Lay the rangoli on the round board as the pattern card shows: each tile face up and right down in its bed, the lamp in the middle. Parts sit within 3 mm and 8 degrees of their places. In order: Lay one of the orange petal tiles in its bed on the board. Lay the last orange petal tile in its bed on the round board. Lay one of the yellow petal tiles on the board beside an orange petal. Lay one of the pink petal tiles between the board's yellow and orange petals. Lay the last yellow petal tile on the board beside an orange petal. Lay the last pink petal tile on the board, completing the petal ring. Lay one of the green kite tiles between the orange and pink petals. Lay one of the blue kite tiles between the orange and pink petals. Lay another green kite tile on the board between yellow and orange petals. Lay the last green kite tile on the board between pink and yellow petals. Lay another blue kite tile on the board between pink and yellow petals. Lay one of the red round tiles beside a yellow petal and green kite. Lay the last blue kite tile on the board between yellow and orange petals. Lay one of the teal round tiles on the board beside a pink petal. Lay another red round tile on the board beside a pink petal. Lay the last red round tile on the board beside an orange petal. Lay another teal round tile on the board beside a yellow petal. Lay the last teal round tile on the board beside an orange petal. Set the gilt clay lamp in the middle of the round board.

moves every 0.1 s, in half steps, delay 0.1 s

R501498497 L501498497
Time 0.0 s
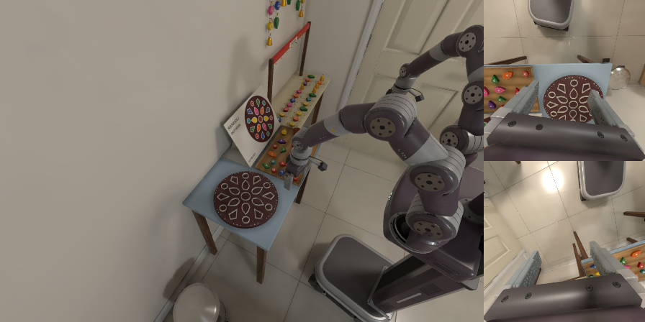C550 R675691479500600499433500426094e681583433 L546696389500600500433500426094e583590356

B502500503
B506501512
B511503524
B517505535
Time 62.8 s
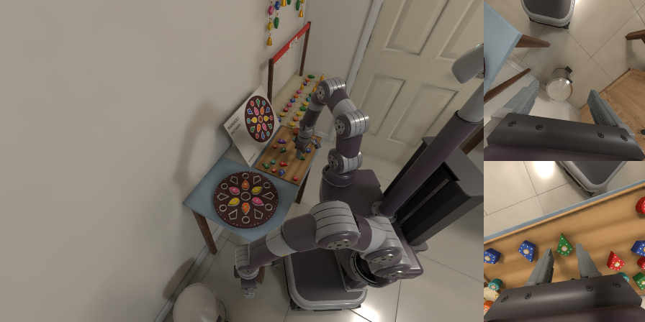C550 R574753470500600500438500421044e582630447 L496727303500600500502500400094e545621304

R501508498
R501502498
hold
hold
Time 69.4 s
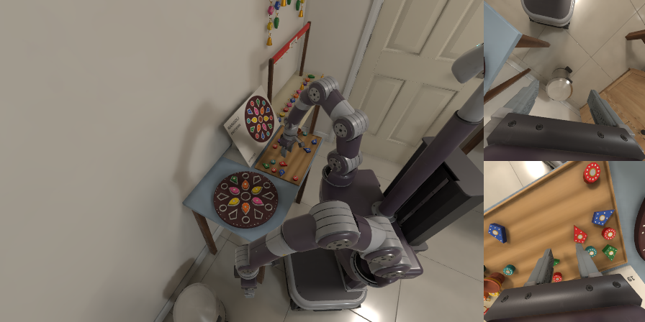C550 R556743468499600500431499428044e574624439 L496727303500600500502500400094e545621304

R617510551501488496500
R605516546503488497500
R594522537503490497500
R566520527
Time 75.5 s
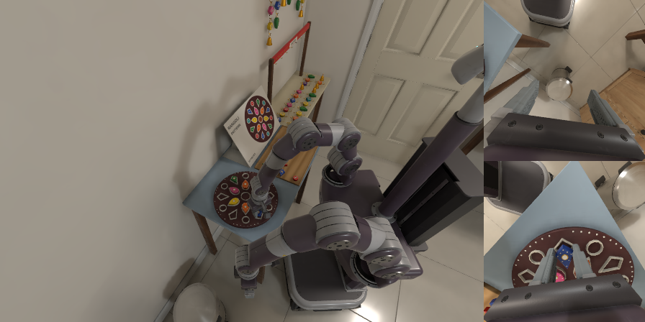C550 R510748378500600500413500451033e545631387 L496727303500600500502500400094e545621304

hold
hold
R500500503
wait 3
R503506500
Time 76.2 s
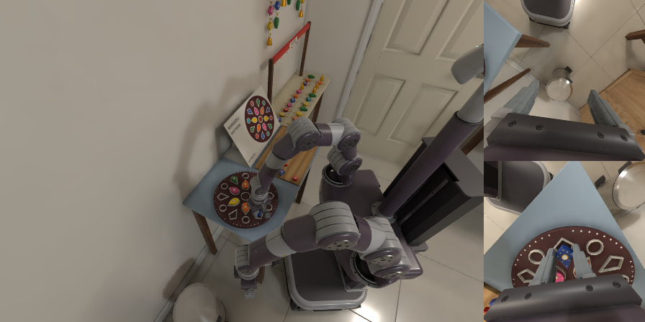C550 R510748378500600500413500451033e545631388 L496727303500600500502500400094e545621304

R504514501
R503518500
R503516500499500502500
R502510501
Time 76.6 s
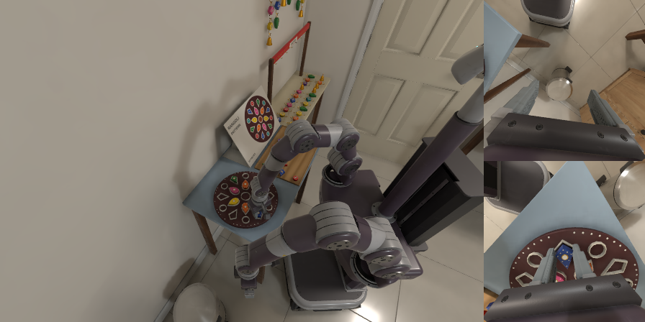C550 R510751378500600500413500451033e544633387 L496727303500600500502500400094e545621304

R502506501500500500514
R500502500500500500507
hold
hold
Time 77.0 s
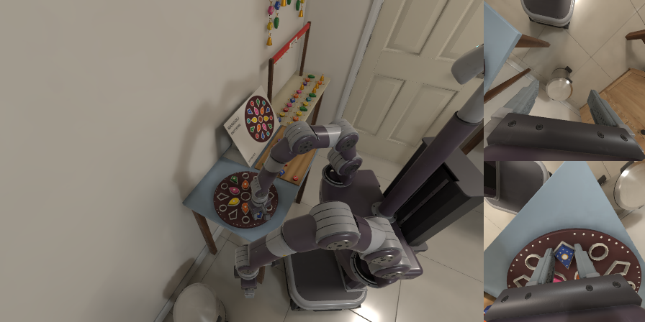C550 R510752378500600500413500451040e543634387 L496727303500600500502500400094e545621304

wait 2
R503486500
R503472503
R504460514500498500500
R508456530500496500500
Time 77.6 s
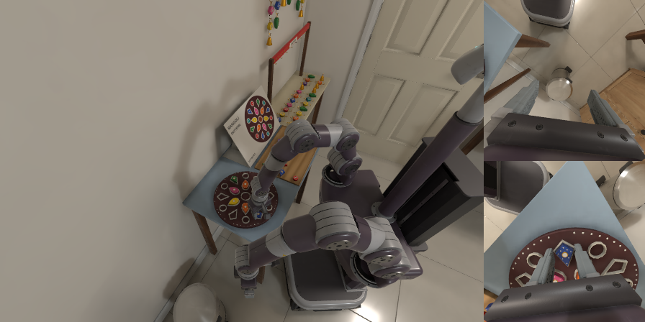C550 R510750378500600500413500451040e544632388 L496727303500600500502500400094e545621304

R515468557500492500500
R519484584500488500500
R520494603501484498500
R524498614503482500500
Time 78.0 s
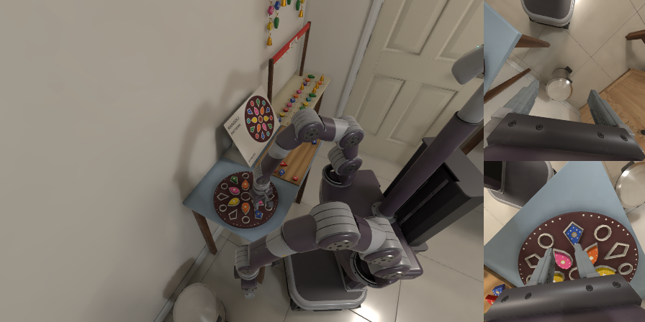C550 R513743392500600499417499445040e549626398 L496727303500600500502500400094e545621304

R528500620503482500500
R528500620503482500500
R525498620503482500500
R526500618503482500500
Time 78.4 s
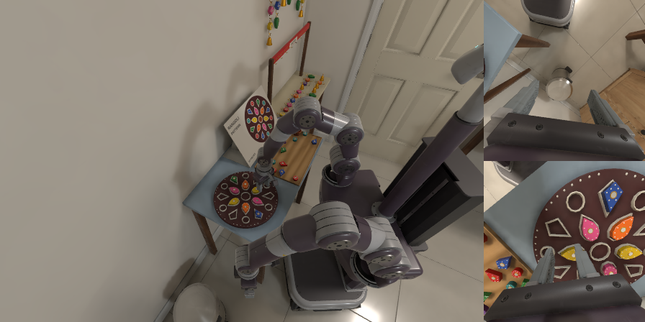C550 R518743414500600499424499435040e551625409 L496727303500600500502500400094e545621304

R528504620503482500500
R526508618504482498500
R524516609504484498500
R521522593503486500500
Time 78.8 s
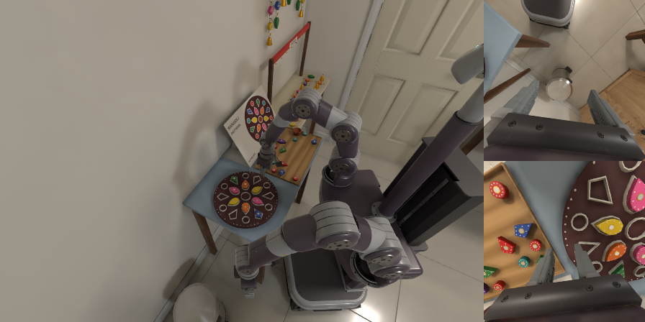C550 R523745442500600499434499425040e554628427 L496727303500600500502500400094e545621304

R516520565503490500500
R511516543504494501500
R505508519
hold
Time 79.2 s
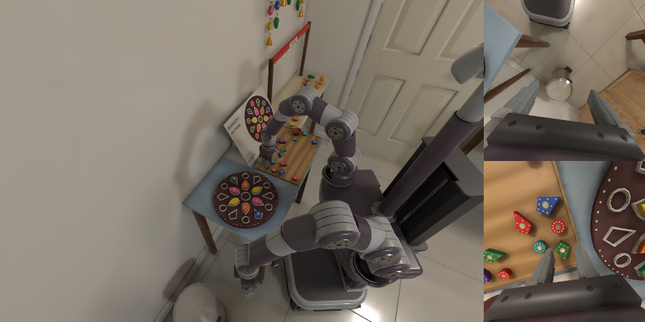C550 R526749454500600499439499421040e554631433 L496727303500600500502500400094e545621304

hold
hold
R503498500
R503504500
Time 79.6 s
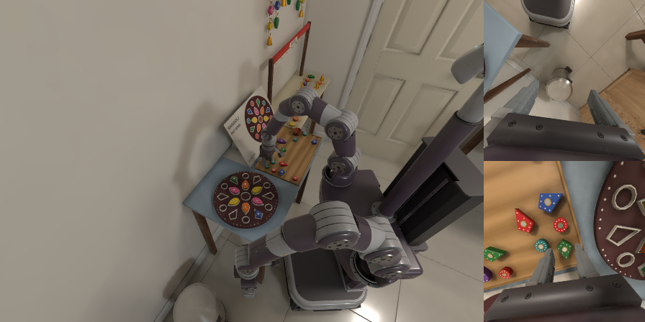C550 R526749455499600500439500421040e554631433 L496727303500600500502500400094e545621304

R504514498
R504522498
R503526500
R500522500
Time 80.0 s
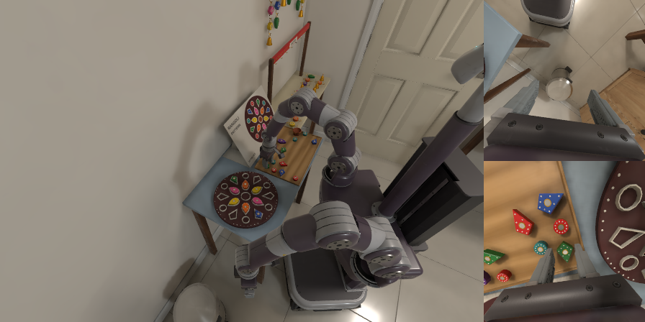C550 R526753455500600500439500421040e553635435 L496727303500600500502500400094e545621304

R501512498
R501504498
hold
hold
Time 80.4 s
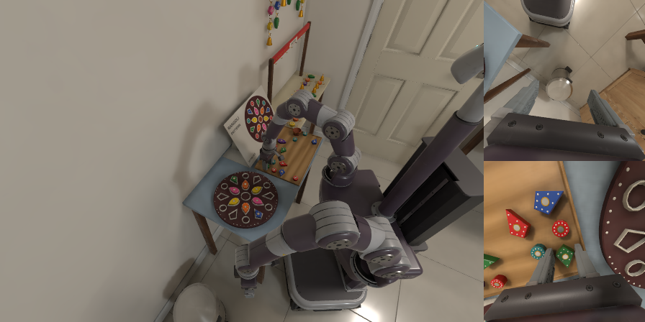C550 R526756455500600500439500421040e552636436 L496727303500600500502500400094e545621304

R501498498500500500460
hold
R503500500
hold
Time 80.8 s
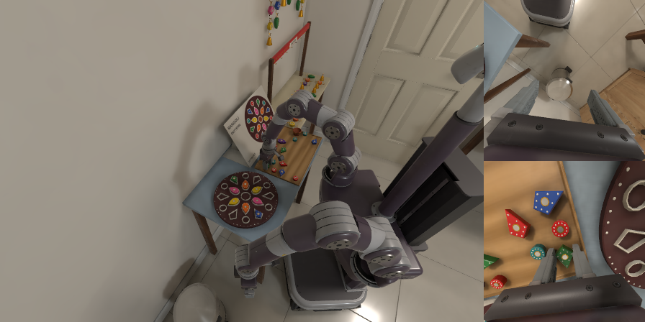C550 R526756455500600500439500421033e552636436 L496727303500600500502500400094e545621304

hold
hold
R501484498
R500470497
R496454492500504500500
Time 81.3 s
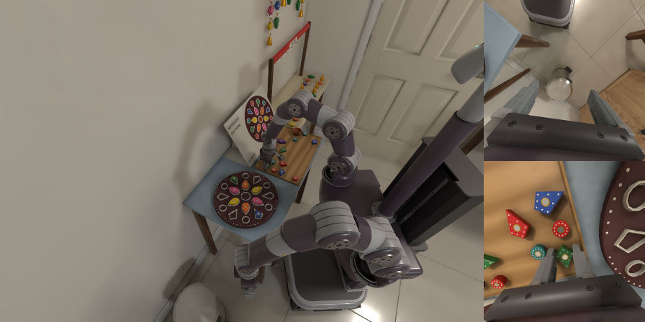C550 R526755455500600500439500421033e552635435 L496727303500600500502500400094e545621304

R491446482500510500500
R478458461498520499500
R465474439498530499500
R450486419500542500500
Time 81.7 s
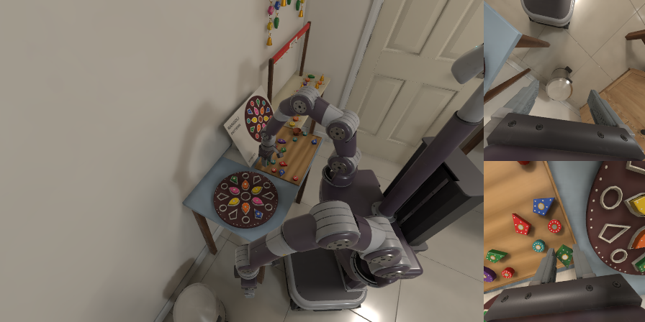C550 R523745451500600500433500426033e554629430 L496727303500600500502500400094e545621304

R442494404499550502500
R439498399497554503500
R439498399497556503500
R438498396497556503500
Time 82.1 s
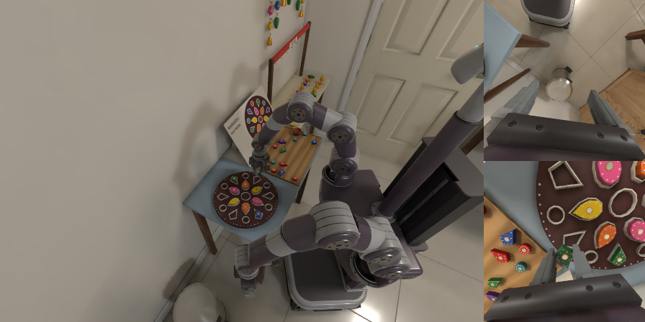C550 R512744432500600501412501453033e548628418 L496727303500600500502500400094e545621304

R435498394497556503500
R435500391497558500500
R434500392497558500500
R435502391497560503500
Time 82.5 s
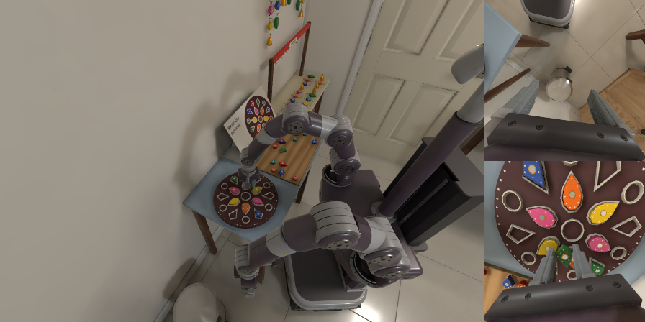C550 R498744410501600501400501494033e541632406 L496727303500600500502500400094e545621304

R435504394497558503500
R440510400497552503500
R448516415499546502500
R464516441499532502500
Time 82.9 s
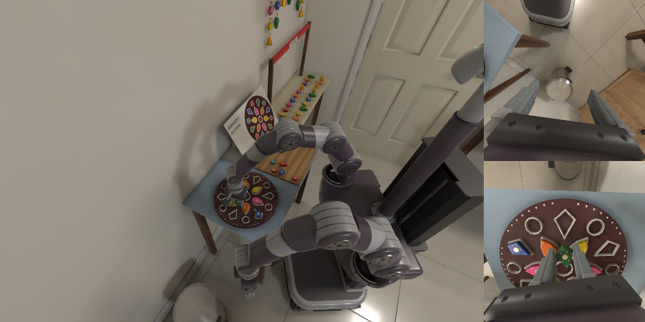C550 R484745388501600501407500536033e533639393 L496727303499600500502500400094e545621304

R478512464497520503500
R491506482
hold
R502498501500500500500
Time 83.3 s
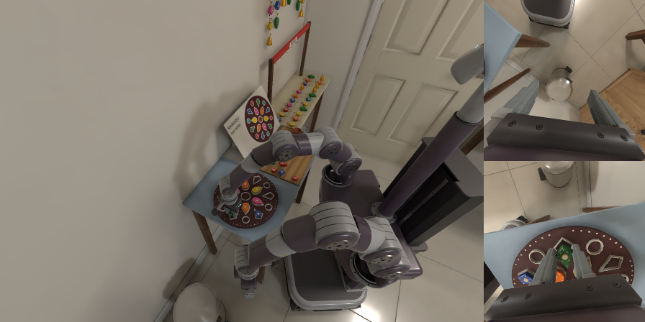C550 R478748379500600501414500551033e530644388 L496727303500600500502500400094e545621304

hold
hold
R503508500
R503516500
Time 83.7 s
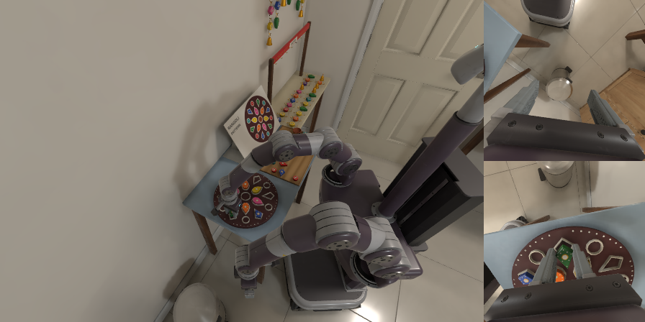C550 R478748379500600501414500551033e530645388 L496727303500600500502500400094e545621304

R503518500
R502514501
R503512500
R503508500500500500514
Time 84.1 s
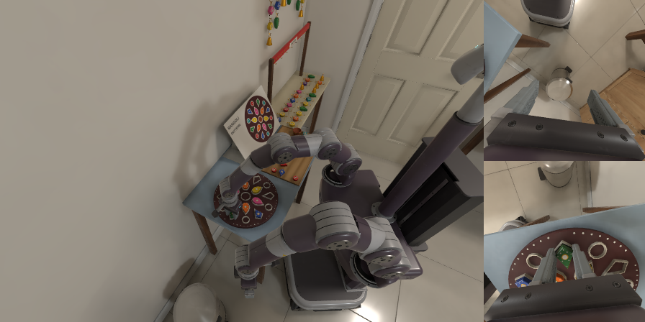C550 R478752379500600501414500551033e529647388 L496727303500600500502500400094e545621304

R502502501500500500507
hold
hold
hold
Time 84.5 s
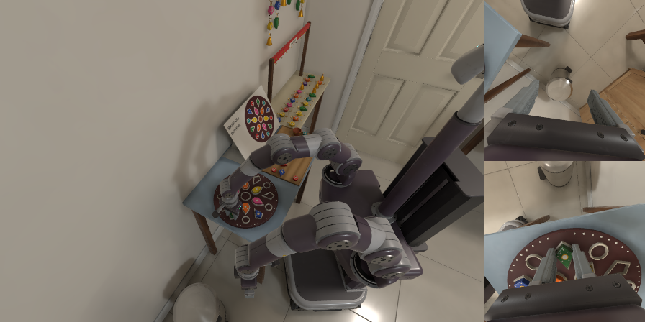C550 R478752379500600501414500551033e529648388 L496727303500600500502500400094e545621304

hold
hold
hold
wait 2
R501486498
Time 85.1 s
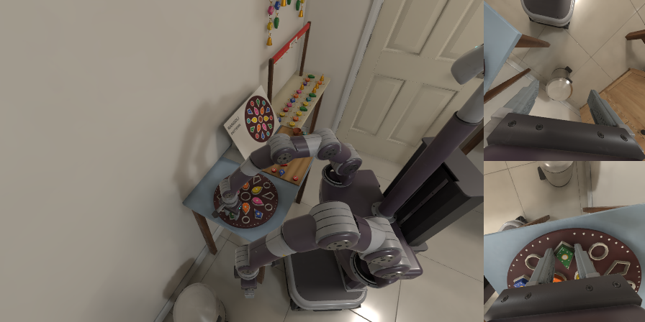C550 R478752379500600501414500551040e529648388 L496727303500600500502500400094e545621304

R504470501
R511460512500492500500
R518458525500480500504
R532468545500464500500
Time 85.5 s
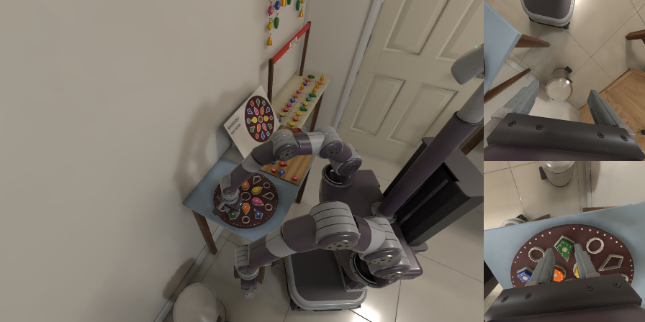C550 R480746380500600500412500547040e531644389 L496727303500600500502500400094e545621304

R547484565500450500500
R557494582501438498500
R562498588501432498500
R563498590501430498500
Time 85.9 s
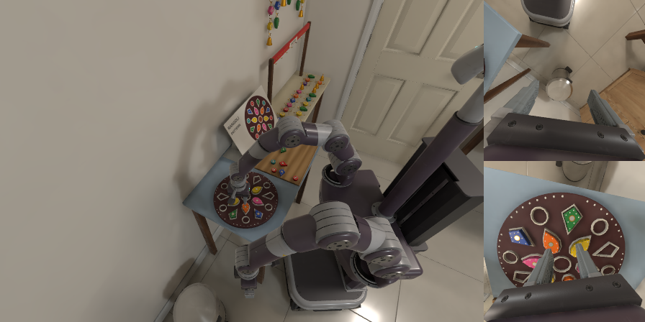C550 R490743395500600500400500510044e536635396 L496727303500600500502500400094e545621304

R563498587501432498500
R563500587501434498500
R561500585501434498500
R560500584503434500500
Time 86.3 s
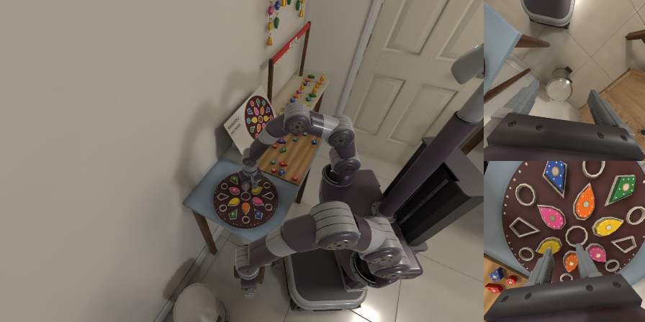C550 R503743413500600499408499460044e543630407 L496727303500600500502500400094e545621304

R558498583503436500500
R560498584504436498500
R558500583503438497500
R558500580501438498500
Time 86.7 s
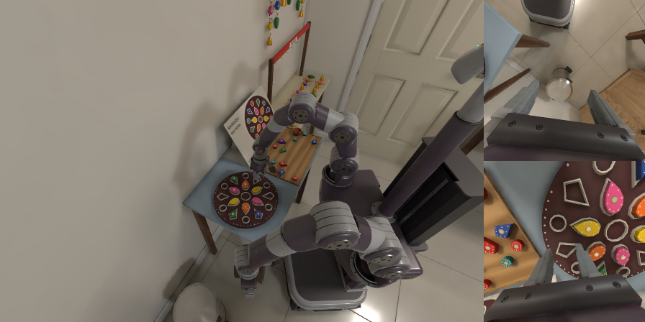C550 R515743431499600500437499422044e550627417 L496727303500600500502500400094e545621304

R557498579501438498500
R557498579504438498500
R557500579504440498500
R557500579503440500500
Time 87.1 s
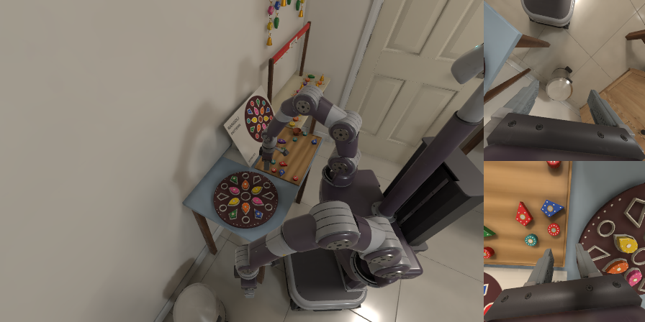C550 R528743450499600499484499401044e558626429 L496727303500600500502500400094e545621304

R557498579501438498500
R558498580503438497500
R558500580504438498500
R558504580503438500500
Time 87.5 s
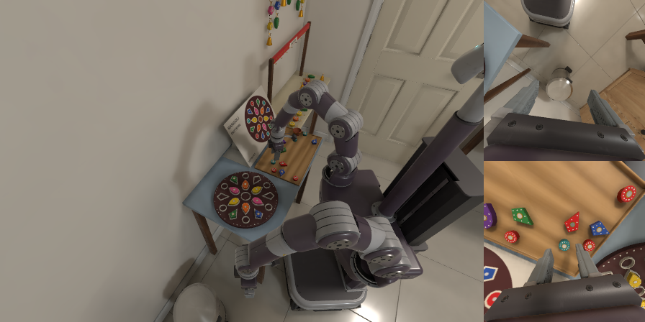C550 R540743467500600499530500404044e564627439 L496727303500600500502500400094e545621304

R558508580501438498500
R554514576503442500500
R547522565503450500500
R534520547504464498500
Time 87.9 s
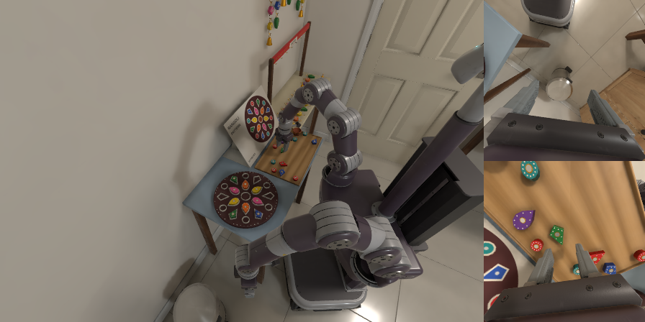C550 R550746481499600499563500423044e569630447 L496727303500600500502500400094e545621304

R521516528504478498500
R510506513501490498500
R505500504
hold
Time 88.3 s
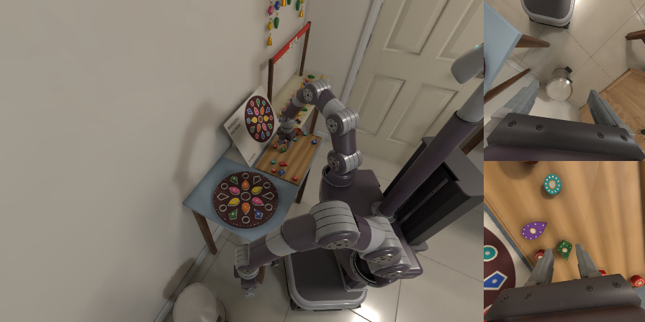C550 R553749487500600499574499433044e571634452 L496727303500600500502500400094e545621304

hold
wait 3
R501498496
hold
hold
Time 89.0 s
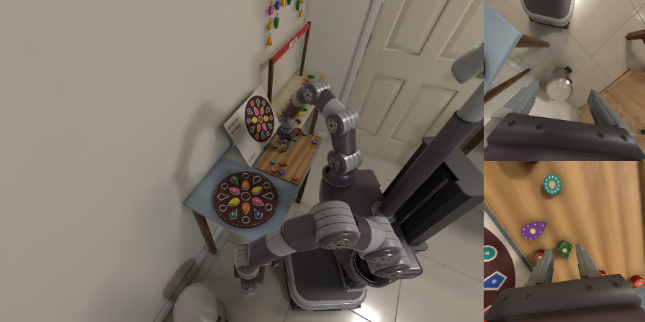C550 R553749486500600500574500433044e571634452 L496727303500600500502500400094e545621304

hold
R501508498
R501518498502500501500
R501524498
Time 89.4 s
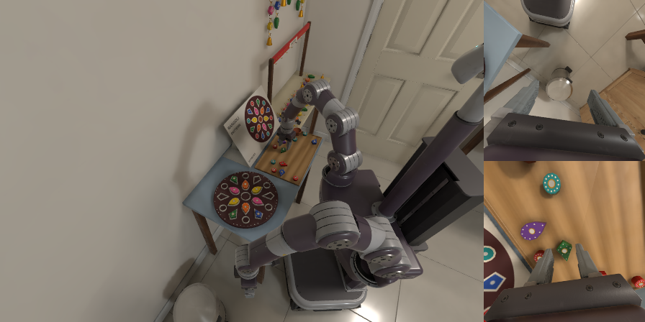C550 R553751486500600500574500433044e571635452 L496727303500600500502500400094e545621304

R501524498
R501518498
R501508498
R501502498
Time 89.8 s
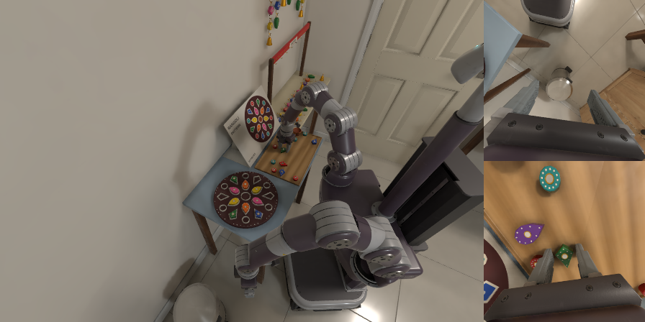C550 R553755486500600500574500433044e570638454 L496727303500600500502500400094e545621304

hold
hold
R501498498500500500460
R501498498500500500460
R501498498500500500460
